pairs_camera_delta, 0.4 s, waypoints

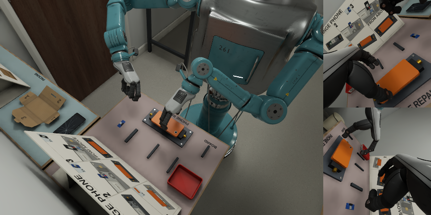R -118 -33 774, -13 87 48, 56 46 -69, 24, tips 16 19 107, 17 72 107, 6 44 74. L 35 42 782, -10 63 77, 63 -56 54, 73, tips 15 -3 125, 21 -91 125, 4 -91 125. Base. Camera 739, 2 -58 -81

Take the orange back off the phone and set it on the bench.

R: position x=+0 y=+0 z=+0 rotation rx=+0.0 ry=+0.0 rz=+0.0 grip=+1 thumb thumb_x=+0 thumb_y=+0 thumb_z=+0 index index_x=-1 index_y=+2 index_z=+1 middle middle_x=+0 middle_y=-1 middle_z=+1 | L: position x=-11 y=+20 z=+41 rotation rx=+4.0 ry=+1.9 rz=-5.1 grip=-1 thumb thumb_x=+0 thumb_y=+0 thumb_z=+0 index index_x=+0 index_y=+0 index_z=+0 middle middle_x=+0 middle_y=+1 middle_z=+0 | base forward=+0 left=+0 turn_left=+0.0
